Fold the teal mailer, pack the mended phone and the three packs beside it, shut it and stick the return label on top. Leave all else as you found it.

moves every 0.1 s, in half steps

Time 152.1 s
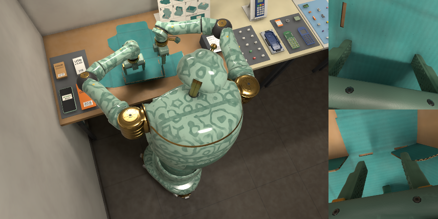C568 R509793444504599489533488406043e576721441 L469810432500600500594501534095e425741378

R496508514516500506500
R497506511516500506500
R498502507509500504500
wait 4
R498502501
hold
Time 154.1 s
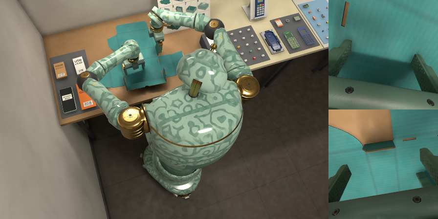C568 R501788466500600500533500406109e566720438 L469810433500600500592501539095e426741378

R496542509
R499542502
R501542502
R501542502
R499538502
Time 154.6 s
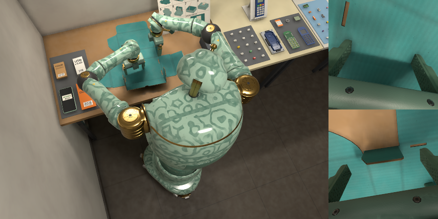C568 R501799467500600500533500406109e564727437 L469810433499600500592501540095e426741378

R498524501
hold
hold
hold
R496506514500500500483 L498514501500500500500
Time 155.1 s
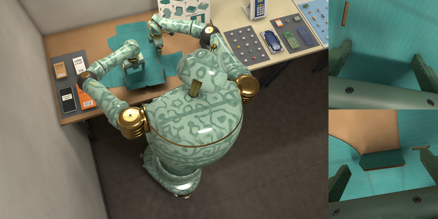C568 R501802467500600500533501406108e564728437 L469810433499600500592501540095e426741378

R494510523500500500476 L499510496501506498500
R493510519 L500506494503510497500
R494504514500500500493 L502504493503512495500
R496502514
R496504514
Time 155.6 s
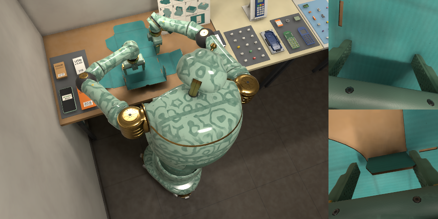C568 R499804472500600500533500406079e559731434 L469810432501600501594499533095e424741377

hold
hold
hold
R502498493 L501510498500500500500
R506496484502502499508 L499514498499502502500
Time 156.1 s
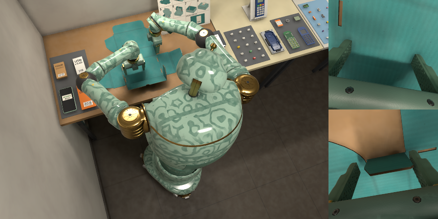C568 R499804471500600500533500406078e558731434 L469810432499600501594500533095e425741377

R507496481 L499520498
R507498481500502500517 L499524498498502501500
R508498483 L499524498499502502500
R508496483498500499510
R506494486
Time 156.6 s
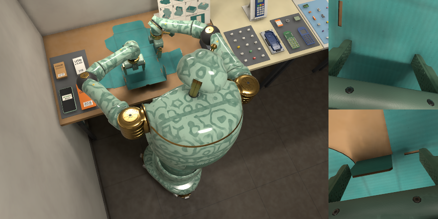C568 R501803466500600501532501405107e564728437 L469810432499600501594501533095e425741377

R505492488498500499503
R504490491
R503488489496500499500
R502484487494500500500
R504478484493500498500
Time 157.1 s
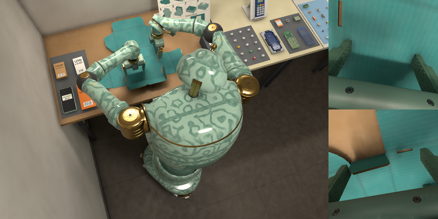C568 R502798463501600499532499405110e567726438 L469810432499600500595501533095e425741378

R506476477491500496500
R509474472489500497500
R510470464484500494500
R514468454481500493500
R517474443481500493500
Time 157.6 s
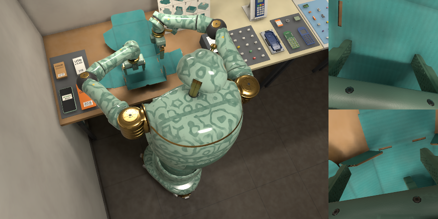C568 R505789455504599489531488406110e570720439 L470810432499600500595501532095e425741378

R520484440482500495500
R519492443482500495500
R516500447484500494500e514510504
R514506454486500494500
R514512463488500495500
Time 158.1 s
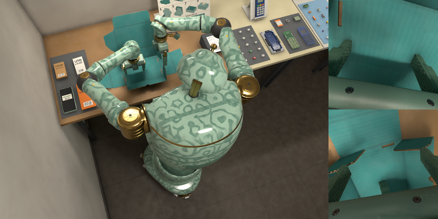C568 R510788441508597479531477408110e575719441 L470810432499600500595501532095e425741378

R511514468
R509516472496500499500
R506518484504500501500
R502518493512500505500
R501518498514500506500
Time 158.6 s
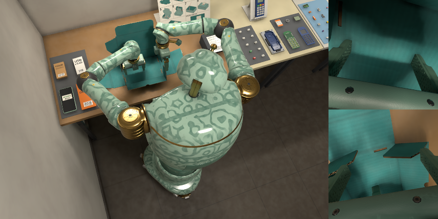C568 R511791436505599484531483406110e578721442 L470810432499600500595501532095e425741378

R500516500514500504500
R498512507504500501500
R494506516496500499489
R493508521493500498500
R492512523495500497484
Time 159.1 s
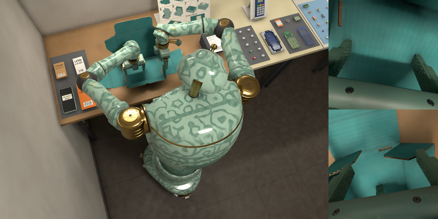C568 R510791439505599487531486406085e578721442 L470810432499600501595501532095e425741378

R492514523
R493514521502500499487
R494518523507500502500
R493518519509498504487
R495520518512498505500
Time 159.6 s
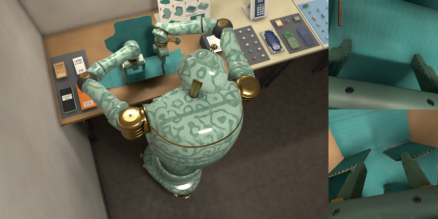C568 R509792442503600492531491405055e577721441 L470810432499600501595501532095e425741378

R496518516516498506488
hold
R498512507502500501500
R499512504
hold
hold
